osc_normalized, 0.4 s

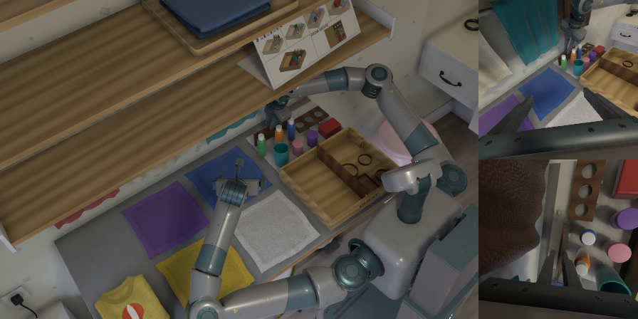R 745 -80 91, 32 -4 -95, -94 11 -32, 18. L 532 244 230, 51 -50 -70, -70 -71 0, 128. Base. Camera -301 830 1588, 52 -36 -78, -65 -75 -8

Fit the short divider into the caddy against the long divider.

[0.007, -0.003, -0.060, 0.004, 0.038, -0.001, 0.71, 0.000, 0.000, 0.000, 0.000, 0.000, 0.000, -1.00, 0.000, 0.000, 0.000]
